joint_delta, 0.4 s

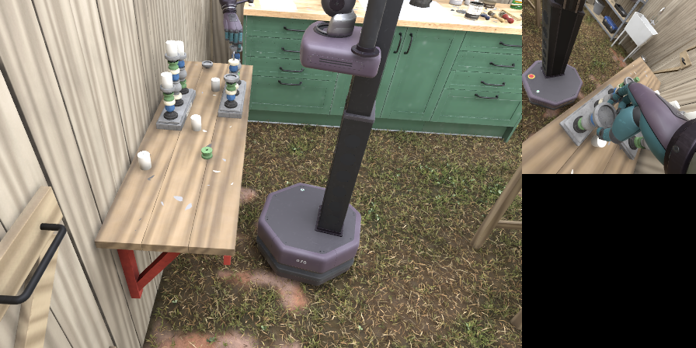R joints -1 72 -49 76 -124 -94 -2, 472 -164 1009, 0 0 -100, -55 83 0, 34, tips 15 12 124, 16 78 125, 6 43 71, -10 40 63, -21 39 56. Torso joints 879. Base. Camera -2 1367 1625, 16 -75 -64, -97 -25 6

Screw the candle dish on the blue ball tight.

R528438505682764623789485t501517498i502481497m500500496r500500496l500501497 B500500500
